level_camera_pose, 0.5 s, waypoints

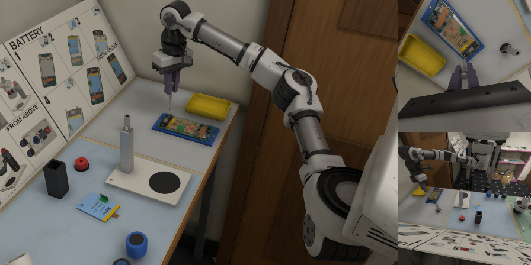R -24 602 986, 0 100 0, -77 0 -64, 14. Base. Camera 1577, 6 61 79, 100 -10 0
R494650497500600500423500436014 B500500500

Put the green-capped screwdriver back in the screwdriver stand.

R492644495500600500420500440000
